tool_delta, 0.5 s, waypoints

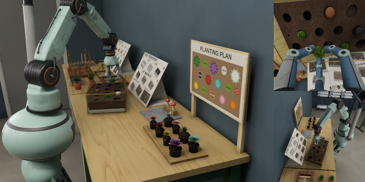R -173 460 1648, 1 100 0, 51 0 86, 28, tips 0 -22 146, 19 11 146, -19 11 146. Base. Camera 626, -1 32 95, 100 4 0

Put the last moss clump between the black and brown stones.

R632538526500501495485t500508497i490494496m510494496 B500500500
